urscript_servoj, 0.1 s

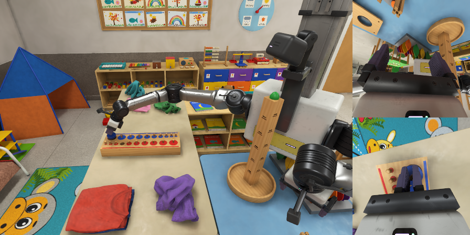R joints 49 82 -53 67 70 -58 34, 475 -784 102, 35 -35 -87, -70 -71 0, 11. L joints 100 40 -82 114 126 -108 -109, 381 162 287, -40 7 -91, -18 -98 0, 94. Torso joints 207. Base. Camera 885 141 754, -63 -59 -51, -69 73 0
servoj([0.8528, 1.4239, -0.9265, 1.1646, 1.2248, -1.0175, 0.5871]) # right
rq_move(226) # right
servoj([1.7503, 0.6995, -1.4368, 1.9898, 2.2000, -1.8933, -1.9018]) # left
rq_move(0) # left
set_torso([0.207])
set_base([0.000, 0.000, 0.0000])

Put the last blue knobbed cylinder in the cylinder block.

servoj([0.8495, 1.4224, -0.9273, 1.1631, 1.2247, -1.0133, 0.5881]) # right
rq_move(255) # right
set_base([0.000, 0.000, -0.0003])
